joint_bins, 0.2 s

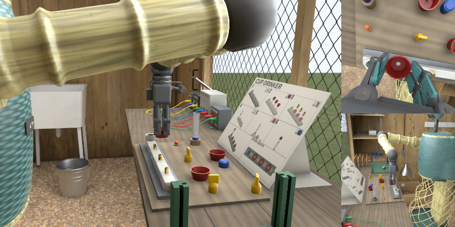R joints 102 -2 82 100 100 79 -74, 528 306 113, 0 0 -100, -10 -100 0, 54. Torso joints 659. Base. Camera 368 -652 374, 19 96 -21, 98 -19 1

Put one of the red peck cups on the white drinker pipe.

130 132 126 140 127 124 162 116 128 128 128 128
